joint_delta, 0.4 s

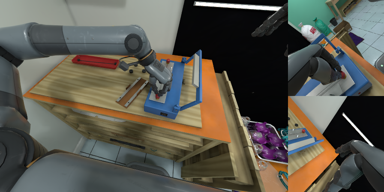R joints 47 92 -10 118 95 -85 28, 522 -303 320, 0 0 -100, 97 26 0, 96, tips 17 -13 122, 29 106 123, 6 107 125, -18 107 121. L joints 83 69 -69 127 119 -55 -32, 419 11 126, 0 0 -100, 21 98 0, 0, tips 17 -38 124, 24 -55 125, 6 -53 125, -13 -40 66. Torso joints 595. Base. Camera 123 14 481, 59 12 -80, 19 -98 0

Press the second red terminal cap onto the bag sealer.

Rt500500500i500500500m500500500r500500500 L497499497500496503499500t504472488i499516494m500514493r500500497 B500500500
